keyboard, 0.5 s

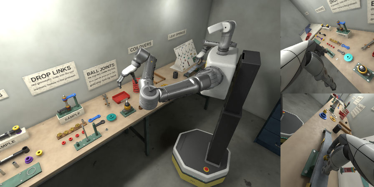R 670 906 1766, -1 100 1, -85 -1 -52, 15, tips 16 29 122, 18 72 123, 7 47 80, -11 43 71. L -116 618 957, 0 100 -1, 94 0 33, 104, tips 9 10 133, 25 -112 135, 6 -113 135, -11 -113 131. Base. Camera 987, -3 60 80, 100 5 0

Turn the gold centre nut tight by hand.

R> r1 s1 q58 index 0 -2 0
